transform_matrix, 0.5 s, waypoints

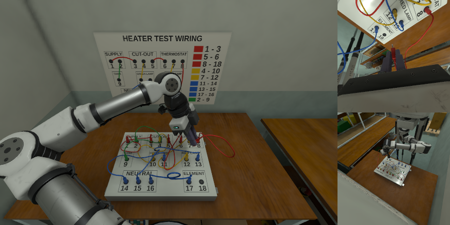R 578 -89 226, -19 -42 -89, 91 -41 0, 12. Base. Head 0 39. Camera 256 0 615, 78 0 -63, 0 -100 0
matrix: 0.361 0.914 -0.187 0.578 0.811 -0.406 -0.420 -0.089 -0.460 0.000 -0.888 0.226; gripper: 0.012
base: 0.000 0.000 0.000
head: 0.001 0.684

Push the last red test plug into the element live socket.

matrix: 0.217 0.960 -0.176 0.513 0.738 -0.279 -0.614 -0.124 -0.639 0.003 -0.769 0.141; gripper: 0.000
